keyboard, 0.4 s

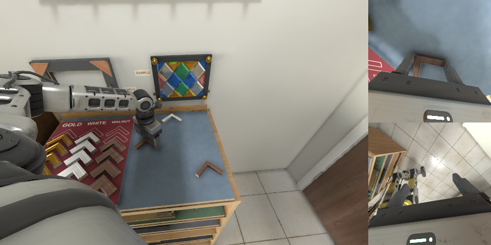R 440 185 -107, 0 100 0, 82 0 -57, 110. L -141 514 437, 0 100 0, 77 0 -64, 71. Base. Head 35 43. Camera 545, 0 68 73, 100 0 0

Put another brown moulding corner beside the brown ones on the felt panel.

L> a1 r9 x10
